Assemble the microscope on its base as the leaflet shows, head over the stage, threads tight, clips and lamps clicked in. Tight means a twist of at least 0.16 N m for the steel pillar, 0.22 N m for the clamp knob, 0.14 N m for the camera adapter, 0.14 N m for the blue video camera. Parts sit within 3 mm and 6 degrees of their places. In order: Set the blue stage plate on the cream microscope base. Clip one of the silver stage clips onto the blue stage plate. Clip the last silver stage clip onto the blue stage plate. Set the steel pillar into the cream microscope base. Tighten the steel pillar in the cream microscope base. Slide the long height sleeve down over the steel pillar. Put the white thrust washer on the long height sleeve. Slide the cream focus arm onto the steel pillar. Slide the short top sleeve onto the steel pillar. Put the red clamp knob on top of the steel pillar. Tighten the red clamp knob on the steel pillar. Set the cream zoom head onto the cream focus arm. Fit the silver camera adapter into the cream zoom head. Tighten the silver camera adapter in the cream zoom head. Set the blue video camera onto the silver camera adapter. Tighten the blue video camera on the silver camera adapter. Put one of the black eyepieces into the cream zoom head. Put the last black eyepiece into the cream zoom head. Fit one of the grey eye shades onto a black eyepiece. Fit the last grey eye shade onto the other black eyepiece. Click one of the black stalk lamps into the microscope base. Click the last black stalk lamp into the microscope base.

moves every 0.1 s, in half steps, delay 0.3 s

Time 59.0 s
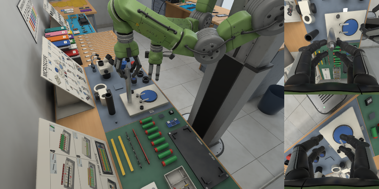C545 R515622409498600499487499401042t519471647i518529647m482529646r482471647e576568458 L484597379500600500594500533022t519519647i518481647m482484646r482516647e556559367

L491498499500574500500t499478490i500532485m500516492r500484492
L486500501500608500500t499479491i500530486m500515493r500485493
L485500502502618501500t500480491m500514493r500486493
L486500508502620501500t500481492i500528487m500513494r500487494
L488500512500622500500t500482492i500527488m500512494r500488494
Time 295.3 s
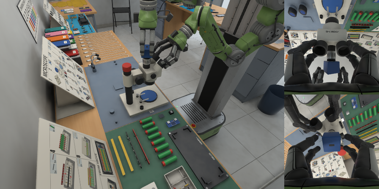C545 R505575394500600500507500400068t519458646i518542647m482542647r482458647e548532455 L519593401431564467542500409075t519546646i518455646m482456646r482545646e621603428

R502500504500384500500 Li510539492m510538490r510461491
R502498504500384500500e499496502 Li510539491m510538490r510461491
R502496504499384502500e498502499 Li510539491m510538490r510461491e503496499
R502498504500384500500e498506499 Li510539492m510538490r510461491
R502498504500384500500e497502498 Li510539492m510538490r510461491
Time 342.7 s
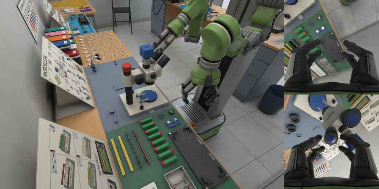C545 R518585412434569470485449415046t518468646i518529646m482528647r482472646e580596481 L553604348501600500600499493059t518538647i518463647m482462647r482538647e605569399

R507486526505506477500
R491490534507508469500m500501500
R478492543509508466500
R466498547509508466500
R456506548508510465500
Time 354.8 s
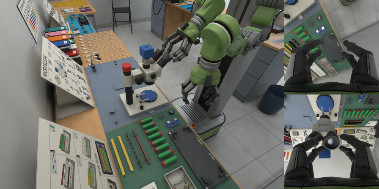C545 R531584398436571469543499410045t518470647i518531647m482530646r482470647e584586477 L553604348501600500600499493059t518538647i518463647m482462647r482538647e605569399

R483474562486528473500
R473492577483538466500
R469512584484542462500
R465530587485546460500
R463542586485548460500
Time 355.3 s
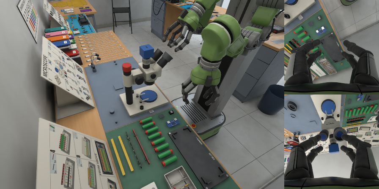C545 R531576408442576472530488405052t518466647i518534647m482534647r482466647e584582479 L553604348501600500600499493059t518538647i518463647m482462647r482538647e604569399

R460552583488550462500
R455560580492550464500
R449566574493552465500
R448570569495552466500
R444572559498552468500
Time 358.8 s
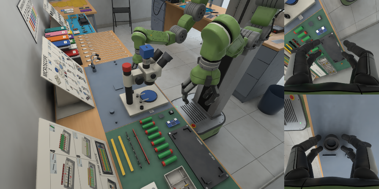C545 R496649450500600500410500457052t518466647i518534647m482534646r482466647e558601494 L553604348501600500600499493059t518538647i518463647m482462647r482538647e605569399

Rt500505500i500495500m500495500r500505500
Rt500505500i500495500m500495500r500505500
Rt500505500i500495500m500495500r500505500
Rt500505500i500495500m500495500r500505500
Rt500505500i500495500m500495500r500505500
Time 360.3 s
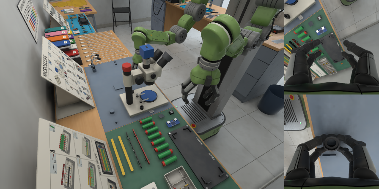C545 R496649450500600500410500457023t520481646i518520646m482520645r482480645e558601494 L553604348501600500600499493059t518538647i518463647m482462647r482538647e605569399

R501480503
R501460503499500502500
R504434500498498503500
R507412500497498505500
R510398495497496508500
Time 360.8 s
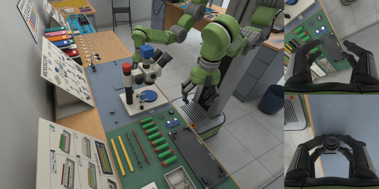C545 R495646451500600500410500457024t520481646i518520646m482520645r482480645e558600494 L553604348501600500600499493059t518538647i518463647m482462647r482538647e605569399

R514394492497496508500
R522392488496496510500
R527392484494496513500
R534394479493494515500
R539398475492494516500t498520491i501470486m501472488r501529487
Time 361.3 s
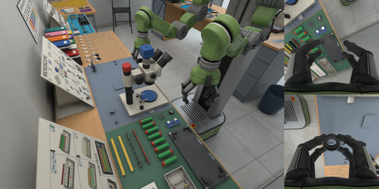C545 R498621449493600496411492455024t520481646i518520646m482520645r482480645e558594493 L553604348501600500600499493059t518538647i518463647m482462647r482538647e605569399

R545404469494494517500i501470486m501472488r501529487
R551410463493492522500i501470486m501472488r501529487
R558416456491490525500i502470486m502472487r502529487
R563424452490490527500i502470486m502472487r502529487
R566434447489490529500i502470486m502472487r502529487
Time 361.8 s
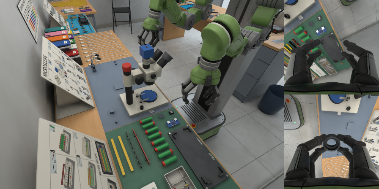C545 R507595442478597489416475451024t520481646i518520646m482520645r482480645e566579492 L553604348501600500600499493059t518538647i518463647m482462647r482538647e605569398

R569446442490490531500i502470486m502472487r502529487
R565462437491490534500i502470486m502472487r502529487
R555478438491490534500i502470486m502472487r502529487
R535500444490492531500t498520491i502470486m502472487r502529487
R515518453492492528500i502470486m502472487r502529487
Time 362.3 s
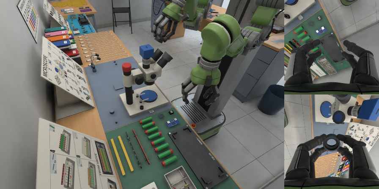C545 R523577427454586478431450448024t520481646i518520646m482520645r482480645e576578488 L553604348501600500600499493059t518538647i518463647m482462647r482538647e605569398

R498526468496494518500i502470486m502472487r502529487
R488524485496498510500i502470486m502472487r502529487
R488514497i502470486m502472487r502529487
R494506501i502470486m502472487r502529487
R499500502i502470486m502472487r502529487
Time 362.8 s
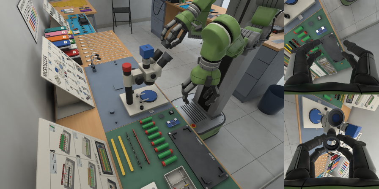C545 R528579413437571470449432447024t520481646i518520646m482520645r482480645e583590482 L553604348501600500600499493059t518538647i518463647m482462647r482538647e604569398

Ri502470486m502472487r502529487
Ri503470486m503472487r503529487e509470531
Ri503470486m503472487r503529487
Ri503470486m503472487r503529487
Ri503470486m503472487r503529487
Ri503470486m503472487r503529487
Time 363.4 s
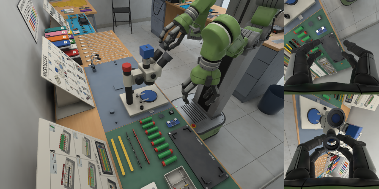C545 R527580413436571470449432448024t520481646i518520646m482520645r482480645e583592483 L553604348501600500600499493059t518538647i518463647m482462647r482538647e605569399

Ri503470486m503472487r503529487
R501502503i503470486m503472487r503529487
R497508501499500502500i503470486m503472488r503529487
R494512501i503470486m503472488r503529487
R494510501i503470486m503472487r503529487
R494506501i503470486m503472487r503529487
R494506499i503470486m503472487r503529487
R494508499i503470486m503472488r503529487
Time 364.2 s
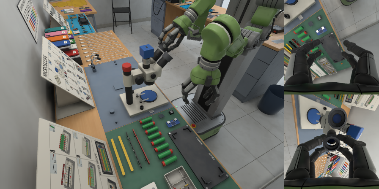C545 R526582413436570469450431448024t520481646i518520646m482520645r482480645e583593483 L553604348501600500600499493059t518538647i518463647m482462647r482538647e605569398

R494506501i503470486m503472488r503529487
R496504502i503470486m504472487r504529487
Rt497520491i504470486m504472487r504529487
Ri504470486m504472487r504529487
Ri504470486m504472487r504529487
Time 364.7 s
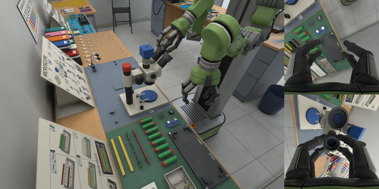C545 R524584412436570469450431448024t520481646i518520646m482520645r482480645e582594483 L553604348501600500600499493059t518538647i518463647m482462647r482538647e605569399

Ri504470486m504472487r504529487
Ri504470486m504472487r504529487
Ri504470486m504472487r504529487
Ri504470486m504472487r504529487
Ri504470486m504472487r504529487
Ri504470486m504472487r504529487
Ri504470486m504472487r504529487
Ri504470486m504472487r504529487
R500500504i504470486m504472487r504529487
R496502502i504470486m504472487r504529487
R494506501i504470486m504472487r504529487
R494506499i504470486m504472487r504529487
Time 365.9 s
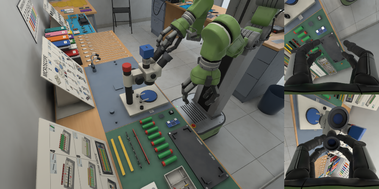C545 R524584412436570469450431448024t519480646i518520646m482521645r482480645e582594483 L553604348501600500600499493059t518538647i518463647m482462647r482538647e605569399

R496504500i504470486m504472487r504529487
Ri504470486m504472487r504529487
R499502502i504470486m504472487r504529487
Ri504470485m504472487r504529487
Ri504470485m504472487r504529487
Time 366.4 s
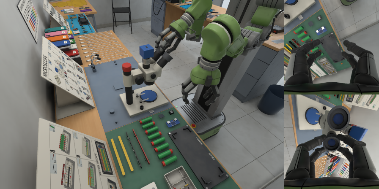C545 R523586411436570469450431448024t519480646i518520646m482521645r482480645e582595483 L553604348501600500600499493059t518538647i518463647m482462647r482538647e605569398

Ri504470486m504472487r504529487
Ri504470486m504472487r504529487
Ri504470486m504472487r504529487
Ri504470486m504472487r504529487
Ri504470486m504472487r504529487
Ri504470486m504472487r504529487
Ri504470486m504472487r504529487
Rt499516493i503477490m503478491r503522491
Rt500506498i501492498m501492498r501508498
Rt500499500i500501500m500501500r500499500
Rr500499500
Rt499498500i500501500m500501500r500499500
Rt499498500i500501500m500501500r500498500
Rt500494500i500505500m500505500r500495500
Rt500492500i500507500m500507500r500493500
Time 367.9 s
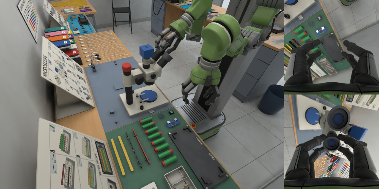C545 R523586411436570469450431448028t519478646i518523646m482523646r482478646e582595483 L553604348501600500600499493059t518538647i518463647m482462647r482538647e604569398

hold
Rt500498501m500503501r500497501
R504496505
R515484510
R525470516t500503500i500498501m500497500r500503500
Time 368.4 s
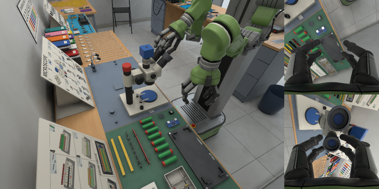C545 R522586411436570469450431448044t519470646i518530646m482530646r482471646e582595483 L553604348501600500600499493059t518538647i518463647m482462647r482538647e605569398

R530462523499498494500t500506500i500496501m500495500r500505500
R528466531498498487500i500495500m500495500r500505500
R510482549498496477500t500504500i500494500m500495500r500505500
R487500567497496470500t500504499i500495499m500495499r500505499
R465518579496496465500t500508498i500489497m500489497r500511497
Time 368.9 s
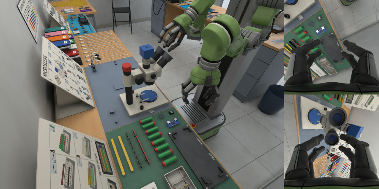C545 R527580414438572468448432448038t519474647i518528647m482527647r482473647e583593484 L553604348501600500600499493059t518538647i518463647m482462647r482538647e605569398

R453532584496494465500t499500500i500499500m500499500r500501500
R444540586496494465500t500497501r500497501
R441544583498496466500
R440548581500496467500
R440548578500496469500r500499500
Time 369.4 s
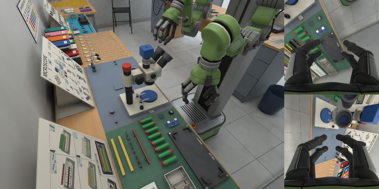C545 R522584432462585463434447447024t518480646i518520646m482520646r482481646e576590493 L553604348501600500600499493059t518538647i518463647m482462647r482538647e604569398

R438550577500498469500
R438552577500498469500
R439552575501498472500
R437552574501498472500
R437550574502498473500
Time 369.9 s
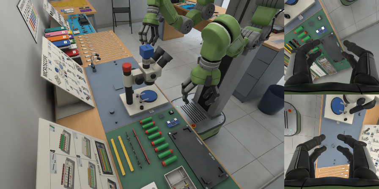C545 R506597453490592461423468445029t519477647i518523647m482522646r482477647e567589504 L553604348501600500600499493059t518538647i518463647m482462647r482538647e605569398

R440550573501496475500
R442548570503496476500
R448544564502498478500
R461532551502500485500
R475520536502500489500
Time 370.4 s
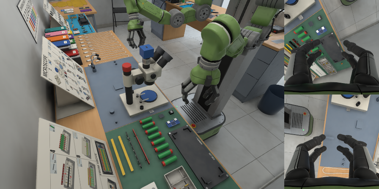C545 R490611472516591461419489442030t519477647i518523647m482522646r482477647e553581510 L553604349501600500600499493059t518538647i518463647m482462647r482538647e605569399

R491508518
R500502504
hold
R503498499502500501500
hold
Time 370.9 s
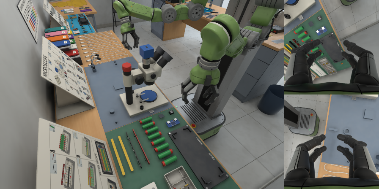C545 R482618482527589462419500441030t519477647i518523647m482522646r482477647e541575514 L553604349501600500600499493059t518538647i518463647m482462647r482538647e605569399

hold
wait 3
R503498499
hold
hold
hold
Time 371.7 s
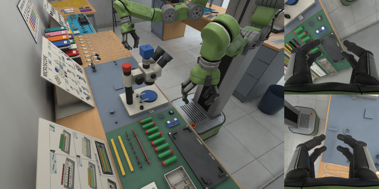C545 R482618482527589463419500441030t519477647i518523647m482522646r482477647e542575513 L553604349501600500600499493059t518538647i518463647m482462647r482538647e605569399

B502500500
B508500500
B516500500
B525500501
B533500501
B541500500
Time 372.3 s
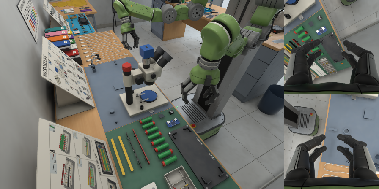C545 R482618482526589463419500442030t519477647i518523647m482522646r482477647e540575513 L552604348500600500600500493059t518538647i518463647m482462647r482538647e603569398

B546499500
B549499501
B552500501
B553500501
B553500501
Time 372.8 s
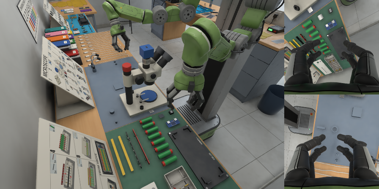C545 R465618473527589463419500441030t519477647i518523647m482522646r482477647e524575505 L535604340501600500600499493059t518538647i518463647m482462647r482538647e587569390

B551499501
B548499500
B542500500
B536500500
B529500501
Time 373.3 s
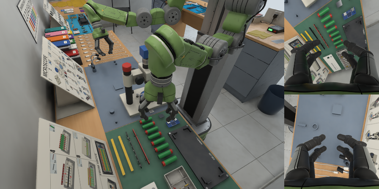C545 R440618460527589463419500441030t519477647i518523647m482522646r482477647e499575492 L511604327501600500600499493059t518538647i518463647m482462647r482538647e563569378

B521500501
B512500500
hold
hold
hold
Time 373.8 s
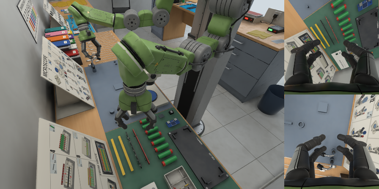C545 R423618452527589463419500441030t519477647i518523647m482522646r482477647e483575484 L495605320501600500600499493059t518538647i518463647m482462647r482538647e547569370

hold
hold
hold
hold
hold
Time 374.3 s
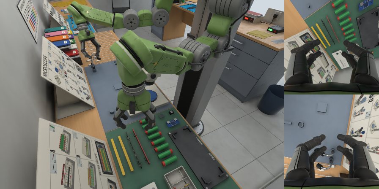C545 R423618452527589463419500441030t519477647i518523647m482522646r482477647e482575484 L495604320500600500600500493059t518538647i518463647m482462647r482538647e546569370

hold
R494492520
R483488539
R466488561
R456492577
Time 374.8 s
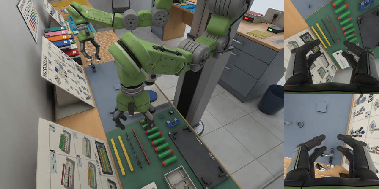C545 R423618452527589463419500441030t519477647i518523647m482522646r482477647e482575484 L494604319501600500600499493059t518538647i518463647m482462647r482538647e546569370

R448502586
R447518585502502501500
R448536578e449472536
R453554567
R468564544
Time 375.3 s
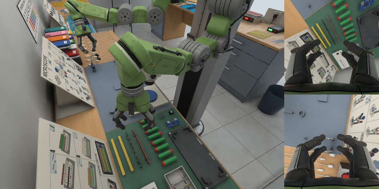C545 R413617468527589463419500441030t519477647i518523647m482522646r482477647e473569491 L494604319501600500600499493059t518538647i518463647m482462647r482538647e546569370

R489568521
R501554503
R508538491
R508518491
R506506494
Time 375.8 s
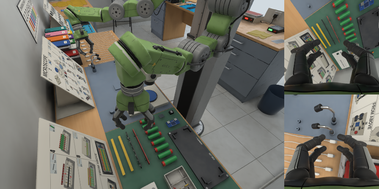C545 R403631483528589463419501441030t519477647i518523647m482522646r482477647e462566498 L494604320501600500600499493059t518538647i518463647m482462647r482538647e546569370

hold
hold
hold
R509512494499502502500e507526497
R513526487
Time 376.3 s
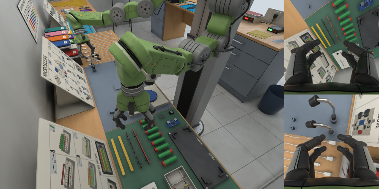C545 R404636482527589463419500442030t519477647i518523647m482522646r482477647e463570497 L494604319501600500600499493059t518538647i518463647m482462647r482538647e546569370

R517534485500502500500
R512532484
R514534485
R512524489
R509512494
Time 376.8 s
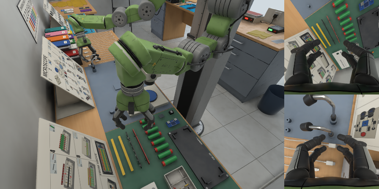C545 R405642479526589463418500443030t519477647i518523647m482522646r482477647e466575496 L494604319501600500600499493059t518538647i518463647m482462647r482538647e546569370

hold
hold
R502498501t500503500i500497500m500497500r500503500
Rt500506500i500495500m500495500r500505500
Ri500495500
Rt500506500i500495500m500495500r500505500
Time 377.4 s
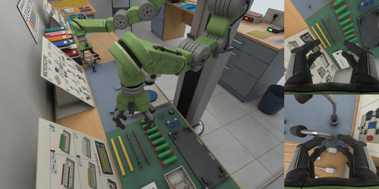C545 R407647477526589463418500443030t519477647i518523647m482522646r482477647e467578495 L494604319501600500600499493059t518538647i518463647m482462647r482538647e546569370

Rt500506500i500495500m500495500r500505500
Rt500506500i500495500m500495500r500505500
Rt500501500i500495500m500495500r500505500
Ri500499500m500495500r500505500
Ri500500499m500495500r500505500
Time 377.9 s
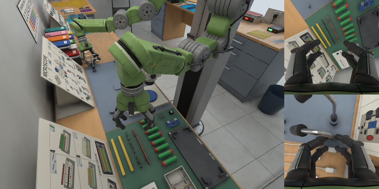C545 R407647477526589463418500443015t519485647i518516647m482516647r482483647e467578495 L494604319501600500600499493059t518538647i518463647m482462647r482538647e546569370

Rm500495500r500505500
Rm500495500r500505500
Rm500495500r500505500
Rt500506498i500493498m500495497r500505497
Rt500511496i500487495m500489494r500511494
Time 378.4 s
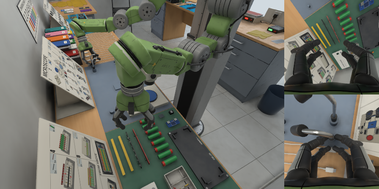C545 R407647477526589463418500443014t519485647i518515647m482509647r482491647e467578495 L494604319501600500600499493059t518538647i518463647m482462647r482538647e546569370

R503498499t500515493i500481492m500483490r500517490
Rt500514494r500516492
Rm500484492r500516492
hold
hold
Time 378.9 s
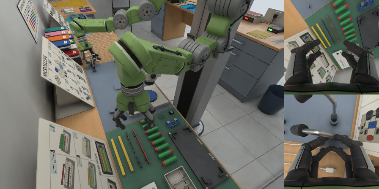C545 R407647477526589463418500443010t519487647i518514646m482505645r482494645e467578495 L494604319501600500600499493059t518538647i518463647m482462647r482538647e546569370

R503480499
R503462499
R503452499
R506448499
R510434495
R516418489
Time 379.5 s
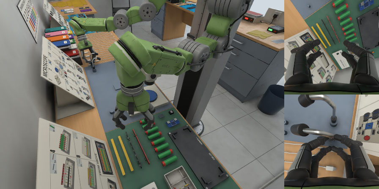C545 R407643477525589463418500443010t519487647i518514646m482505645r482494645e468578495 L494604319501600500600499493059t518538647i518463647m482462647r482538647e546569370

R528408478
R541408465
R551416449
R555428435
R557448425500498496500
